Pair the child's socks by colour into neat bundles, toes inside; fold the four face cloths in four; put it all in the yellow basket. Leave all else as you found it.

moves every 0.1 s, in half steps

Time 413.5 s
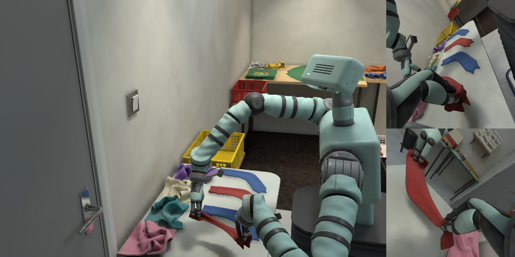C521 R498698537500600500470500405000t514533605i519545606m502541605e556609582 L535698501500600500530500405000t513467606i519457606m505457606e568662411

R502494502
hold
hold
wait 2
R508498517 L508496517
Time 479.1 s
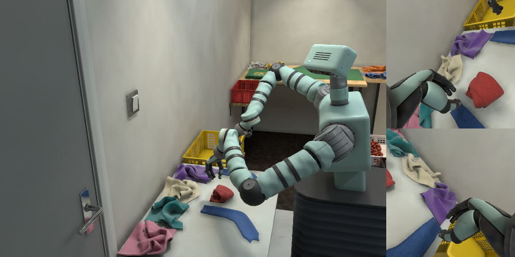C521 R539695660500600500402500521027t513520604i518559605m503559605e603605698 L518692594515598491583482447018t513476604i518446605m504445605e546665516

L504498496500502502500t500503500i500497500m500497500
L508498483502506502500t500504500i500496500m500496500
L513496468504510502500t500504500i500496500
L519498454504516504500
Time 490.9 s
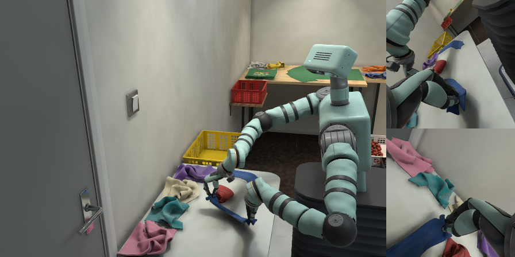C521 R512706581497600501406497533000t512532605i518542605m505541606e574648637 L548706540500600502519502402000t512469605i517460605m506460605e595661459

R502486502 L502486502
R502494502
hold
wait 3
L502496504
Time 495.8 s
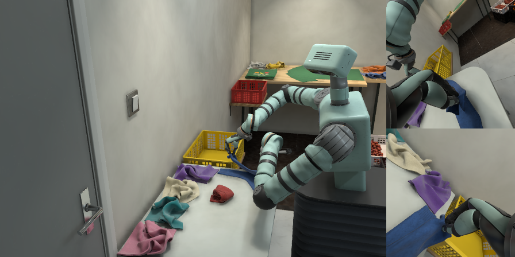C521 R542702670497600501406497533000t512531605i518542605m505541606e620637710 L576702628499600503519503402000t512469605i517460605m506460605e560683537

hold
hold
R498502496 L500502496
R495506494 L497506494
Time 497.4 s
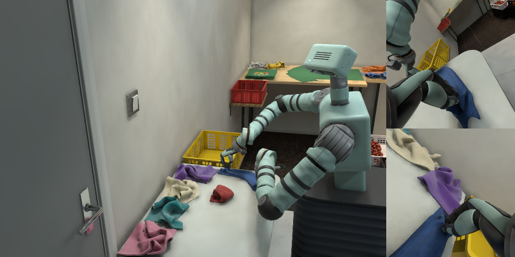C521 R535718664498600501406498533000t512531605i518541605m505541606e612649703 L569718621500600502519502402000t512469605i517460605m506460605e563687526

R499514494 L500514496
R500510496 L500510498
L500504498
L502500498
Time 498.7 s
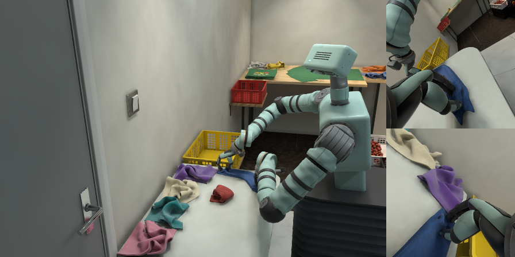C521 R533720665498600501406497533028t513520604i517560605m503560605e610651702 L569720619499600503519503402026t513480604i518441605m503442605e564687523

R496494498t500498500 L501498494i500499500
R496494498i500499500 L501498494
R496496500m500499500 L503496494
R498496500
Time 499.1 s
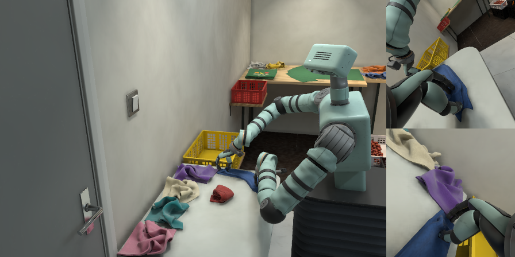C521 R532720665498600501406497533030t513518604i517560605m503561606e610650701 L570720618500600503519503402029t513482604i518440605m503440605e564687522

hold
hold
R498484500 L502486496
R496472500 L503472492
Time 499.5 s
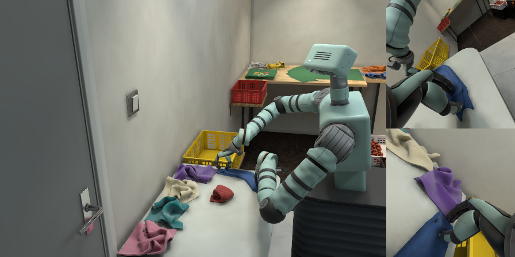C521 R531718665497600501406497533029t513518604i517560605m503560605e610650702 L570718617500600503519503402029t513482604i518440605m503440605e564687522

R496462500 L503462488
R498456500500502500500e492472505 L503456486
R502454500500506498500 L498452482498496500500
R508452499500508498500 L493450477498492498500
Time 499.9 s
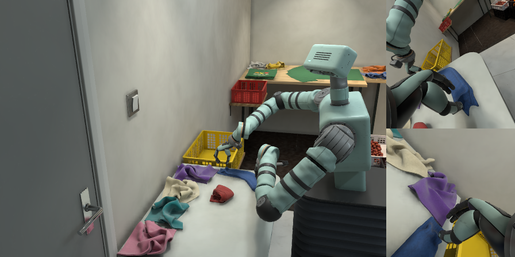C521 R531709665498600501407498536029t513518604i517560605m503560605e609644703 L569708614500600502521502402029t513482604i518440605m503440605e561685521

R518454500500510498500 L491450469498492498500
R526458499500512498500 L490452463498492500500
R530464497500510498500 L488458461498490500500
R534470496500508498500 L486464463498492498500
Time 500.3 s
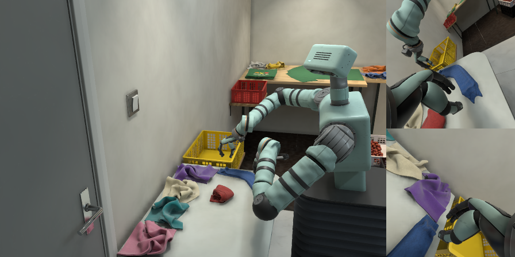C521 R537701665499600500410499543029t513518604i517560605m503560605e611639705 L566699606500600501528501404029t513482604i518440605m503440605e557680516

R530478499500508498500 L487474469498494498500
R524484497500506498500 L490480477498496500500
R514490499 L495488486
hold
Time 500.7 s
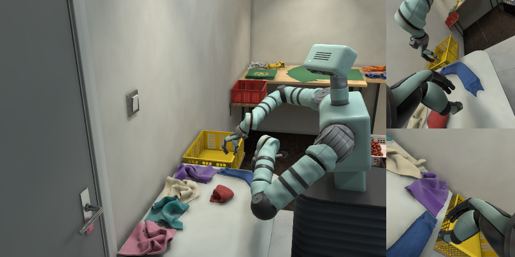C521 R541698665500600500411500546029t513518604i517560605m503560605e613637707 L564696602500600500530500405029t513482604i518440605m503440605e555676512

L500498498
hold
hold
Re508532499
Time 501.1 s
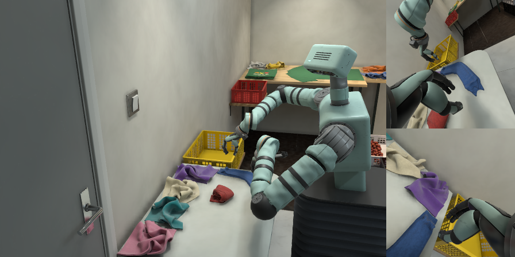C521 R541698665500600500411500546029t513518604i517560605m503560606e613637707 L564696602500600500530500405029t513482604i518440605m503440605e554676512

Re518568496
R502498498e523584490
Re522590482
Re521592472
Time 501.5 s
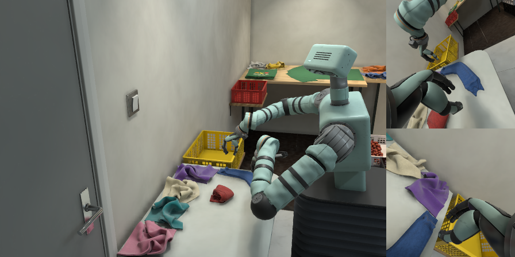C521 R541698665500600500411500546029t513518604i517560605m503560605e618654704 L564696602500600500530500405029t513482604i518440605m503440605e554676512

Re520596462
Re519598452
Re516598440
R502498500e512592426
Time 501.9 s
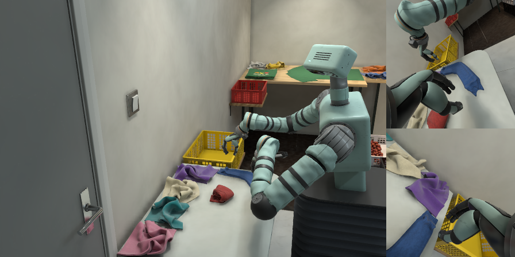C521 R541698665500600499411500546029t513518604i517560605m503560605e622674694 L564696602500600500530500405029t513482604i518440605m503440605e554676512

Re509586415
R508498495t500498500i500502500m500503500e505568419 L499496492500498500500
R516500484502506500500e504542447 L488494477500496500500
R526500475502510502500e504526465 L476492462500496500500
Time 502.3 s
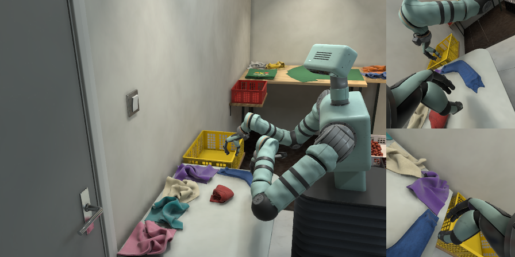C521 R543698663500600500412500548033t513517604i517562605m503562606e624689679 L562695599500600500532500405029t513482604i518440605m503440605e555675510

R533500466502512502500e508526465 L464490449500494500500
R540502460502516500500e512528459 L457486438500492500500
R544502457502518500500 L457486432500492500500
R544506457500518500500 L457488434500490500500e521472431
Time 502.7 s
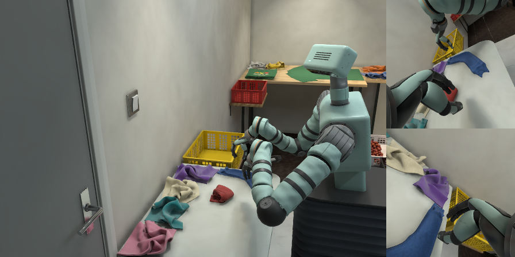C521 R552699655499600500419499559033t513516604i517562605m503563606e627695670 L552693585500600500537500407029t513482604i518440605m503440605e557670494

R542512461500518500500 L457488438500490500500e522474439
R538514464502518500500 L462488444498490500500e520472446
R533514468502520500500 L467488451498490502500
R529516473500520500500 L469490457500490502500
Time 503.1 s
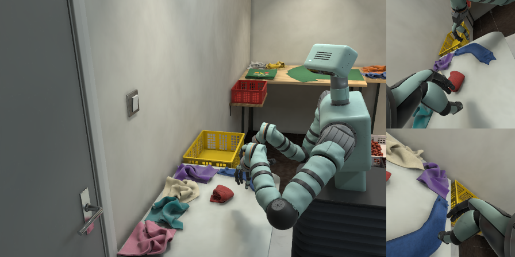C521 R559703647499600501429498570033t513516604i517562605m503563606e632701657 L544691573500600500544500410029t513482604i518440605m503440605e562664482

R526520477500518500500 L474492463500490500500
R522522482502518500500 L479492470498490500500
R519524486502520500500 L486494477498490500500
R513526491500518502500 L490494483500490500500
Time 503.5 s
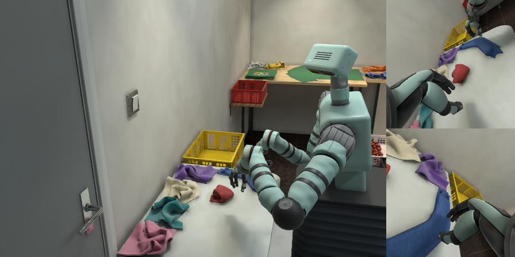C521 R563709643499600502440498580033t513516604i517562605m503563606e637703650 L539690566500600500551500414029t513482604i518440605m503440605e564659476

R508528495500516502500 L495496490500492500500
R506532497500512500500 L500496496500494500500
R504538500e507500523
R502540502e506496536
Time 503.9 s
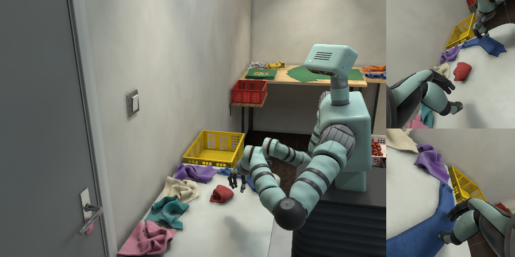C521 R564717642499600503446497584033t513516604i517562605m503563606e639704651 L538689565501600500554500416029t513482604i518440605m503440605e565659474

R500534502e505496528
R502524500e502496518
L502498502
R502500502
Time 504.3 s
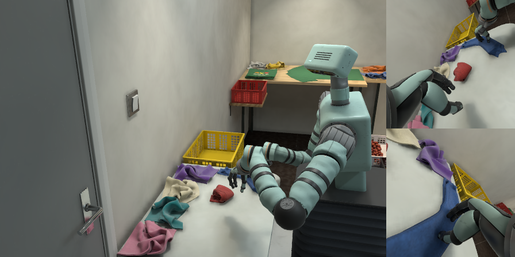C521 R564721642499600502446497584033t513517604i517562605m503563605e640703655 L538689565501600500554500416029t513482604i518440605m503440605e565659475

hold
hold
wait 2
Ri501501500 L502496504
Rm501499500
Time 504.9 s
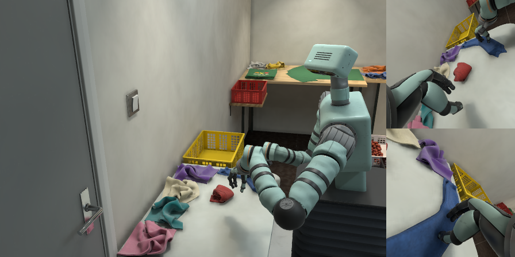C521 R564721642499600502446497584033t513516604i518562605m503563605e640703655 L538689566501600500554500416029t513482604i518440605m503440605e565659475

hold
Rt500500501 L502498502
hold
Ri500501500
hold
Rt499499500m499500500
Ri499500500
Rt500505500i499497500m499496500
Rt500506500i500495500m500495500
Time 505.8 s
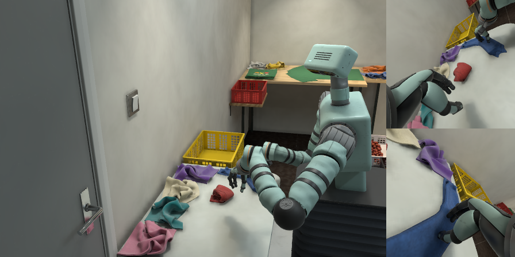C521 R564721642499600502445498584030t513518605i517561605m503560605e640703655 L538690566501600500554500416029t513482604i518440605m503440605e565659475

Rm500495500
Rt500506499i500495500m500495500
Rt500506499i500495500m500495500
Ri500495500m500495500
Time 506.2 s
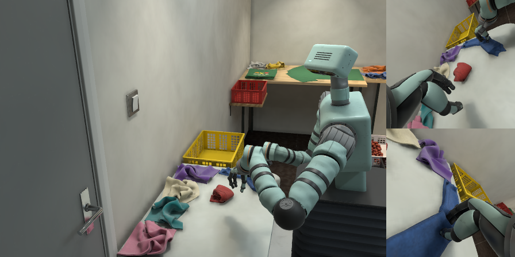C521 R564721643499600502445498584018t513524604i518555605m503554605e640703655 L538690566501600500554500416029t513482604i518440605m503440605e565659475

Rt500504500i500495500m500495500
Ri500495500m500495500
Rt500503500i500495500m500495500
Rt500504500i500495500m500495500
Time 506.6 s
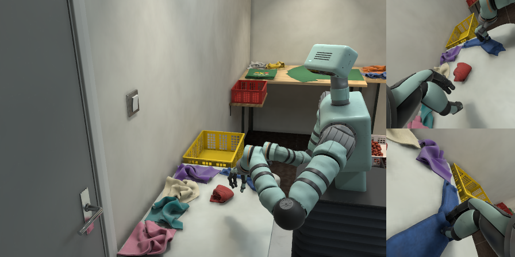C521 R564721643499600502445497584009t512527604i518549605m503548605e640703655 L538690566501600500554500416029t513482604i518440605m503440605e565659475

Rt500505500i500495500m500495500
Rt500505500i500494500m500494500
Rt500506500i500494500m500494500
Rt500507499i500493498m500494499
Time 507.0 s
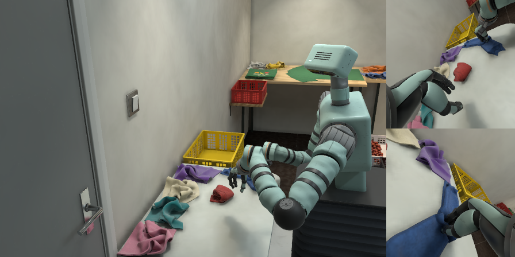C521 R564721643499600502446497584003t512528606i518545606m503544606e640703655 L538690566501600500554500416029t513482604i518440605m503440605e565659475

Rt501505499i500496499m500497499
Rt501515496i499491497m501494497
Rt502523492i498487495m501491496
Rt503527489i498484493m501490495
hold
Rm502489495
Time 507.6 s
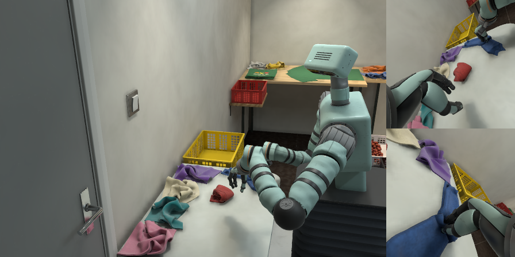C521 R564721642499600502445497584001t512529606i517542605m502543606e640703655 L538690566501600500554500416029t513482604i518440605m503440605e565659475

hold
hold
Rt503527489
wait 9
R502496500
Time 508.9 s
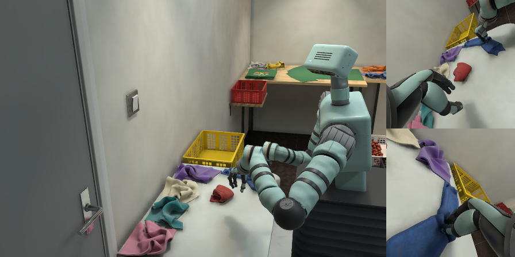C521 R564721643499600502446497584001t513528606i517542605m507542607e640703655 L538689566501600500554500416029t513482604i518440605m503440605e565659475

R500488500
R498476502502500502500
R498468502
R498464504502500502500
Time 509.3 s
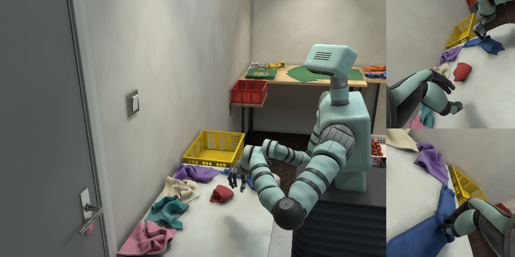C521 R563717643498600503446496584001t513528606i517541605m507543607e639704652 L538690566501600500554500416029t513482604i518440605m503440605e565659475

R498460504502500502500
R496458504502500502500
R496460504502500502500
R498460504504500502500e480498486
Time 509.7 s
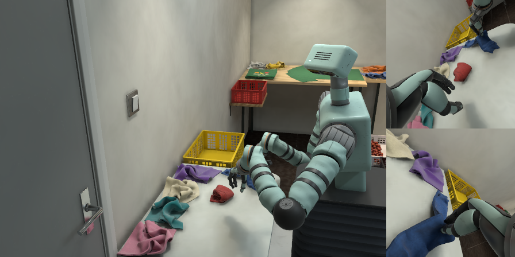C521 R562708644497600504446495584001t513528606i517541605m507543607e636704647 L538690566501600500554500416029t513482604i518440605m503440605e565659475

R498462504504500502500
R496464504
R498466502502500502500
R500472502
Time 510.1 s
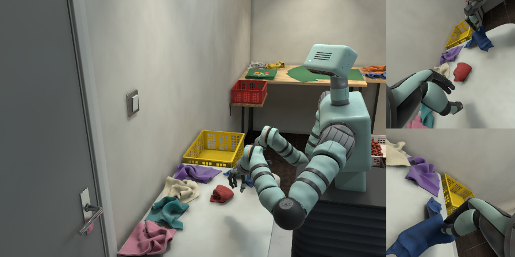C521 R561701644496600506445492583001t513528606i517541605m507543607e632703643 L538690566501600500554500416029t513482604i518440605m503440605e565659475

R500480502
R500488502
hold
hold
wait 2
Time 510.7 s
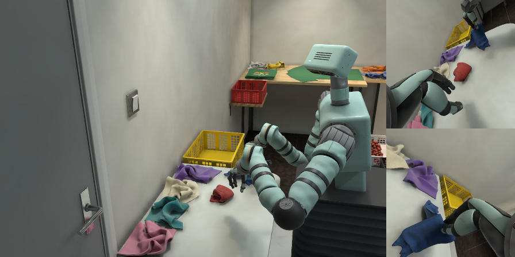C521 R561698645496600507446492583001t513528606i517541605m507543607e631703641 L538690566501600500554500416029t513482604i518440605m503440605e565659475

hold
R502500504
hold
hold
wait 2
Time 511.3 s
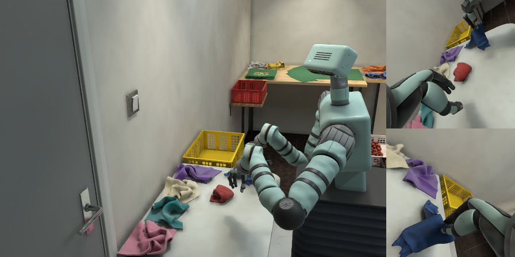C521 R561698645496600507446492583001t513528606i517541605m507543607e631703642 L538690566501600500554500416029t513482604i518440605m503440605e565659475

R497486506502498502500
R491476511502496502500
R486468516502494502500
R482460520502492502500
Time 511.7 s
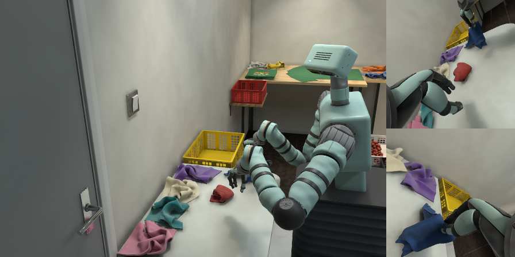C521 R559694647494599508443490582001t513528606i517541605m507543607e627702642 L538690566501600500554500416029t513482604i518440605m503440605e565659475

R478456524502490502500
R475454529502490504500m497490494e461484526
R473456533504490504500
R474458535504490504500
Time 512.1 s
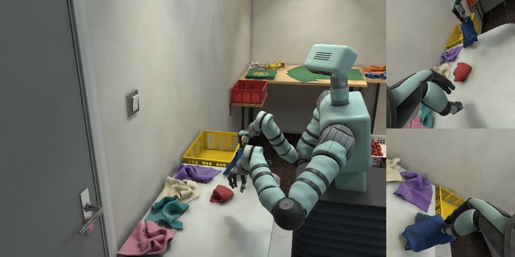C521 R553685653492599510437487577001t513528606i517542605m506543607e619699646 L538690566501600500554500416029t513482604i518440605m503440605e565659475

R474460535500494502500
R474462539498498498500
R474464543498500498500
R474466543498500498500
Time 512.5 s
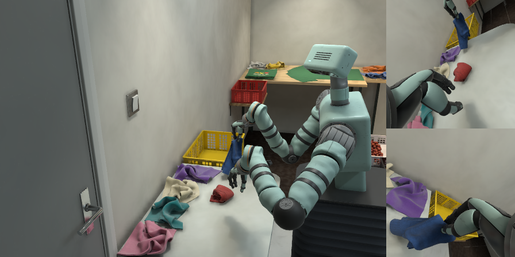C521 R546677662493599509435489575001t513528606i517542605m505543607e610694648 L538690566501600500554500416029t513482604i518440605m503440605e565659475

R476470543
R480474540498500500500e475476533
R485480534498500500500e481480530
R490484523e486486524
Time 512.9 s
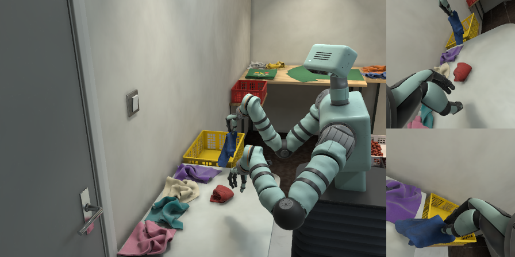C521 R541672670494600507435491576001t513528606i517541605m505543607e604689653 L538690566501600500554500416029t513482604i518440605m503440605e565659475

R495490513500500500500e494492515
hold
hold
hold
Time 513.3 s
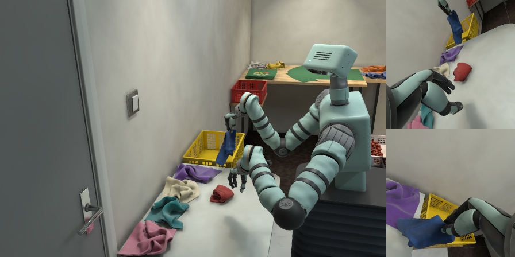C521 R540671672495600507435491576001t513528606i517541605m505543607e603688654 L538690566501600500554500416029t513482604i518440605m503440605e565659475

hold
hold
B501494500
B502481500
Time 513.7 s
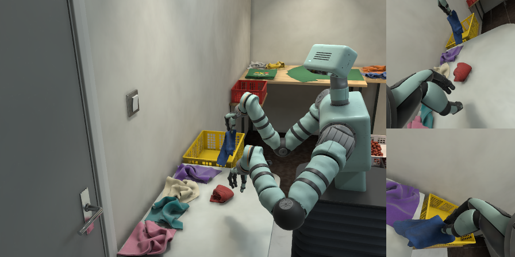C521 R540671672495600507435491576001t513528606i517541605m505543607e603688656 L538690566501600501554500416029t513482604i518440605m503440605e565659476

B504467501
B506456501
B507451501
B506453501
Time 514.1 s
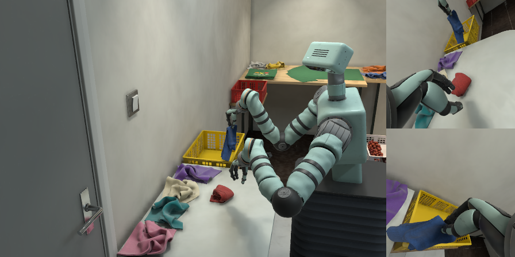C521 R544671691494600506435492575001t513528606i517541605m505543607e606688674 L542689585501600500554500416029t513482604i518440605m503440605e568659494

B505462501
B503476501
hold
hold
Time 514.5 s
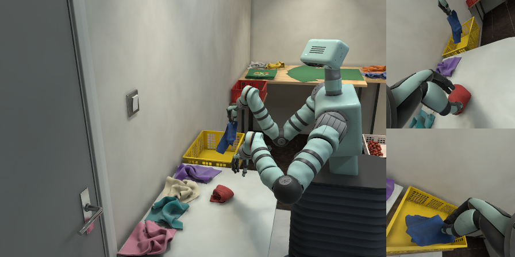C521 R545671703494600506435492575001t513528606i517541605m505543607e607688684 L544689596500600500554499416029t513482604i518440605m503440605e571659504

hold
hold
hold
hold
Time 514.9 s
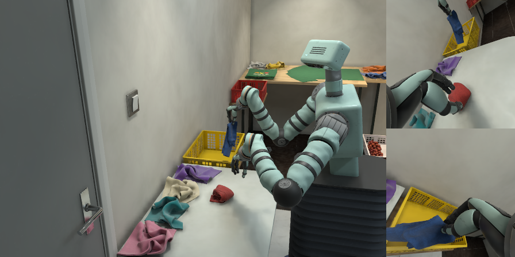C521 R545671701494600507435491575001t513528606i517541605m505543607e608688684 L544690595501600500554500416029t513482604i518440605m503440605e571659504

hold
hold
hold
hold
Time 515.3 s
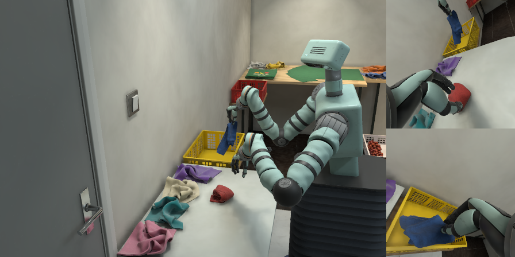C521 R545671701494600507435491575001t513528606i517541605m505543607e608688684 L544690595501600500554500416029t513482604i518440605m503440605e571659504

hold
hold
hold
hold
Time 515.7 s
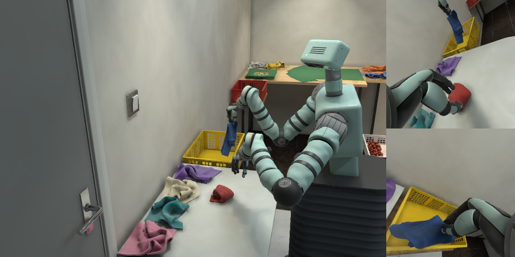C521 R545671701494600507435491575001t513528606i517541605m505543607e608688684 L544690595501600500554500416029t513482604i518440605m503440605e571659504

hold
hold
hold
hold
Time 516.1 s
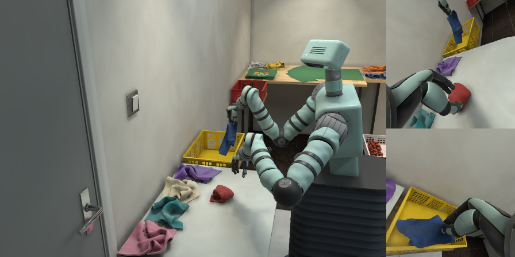C521 R545671701494600507435491575001t513528606i517541605m505543607e608688684 L544690595501600500554500416029t513482604i518440605m503440605e571659504

hold
hold
hold
R497498510500502500500
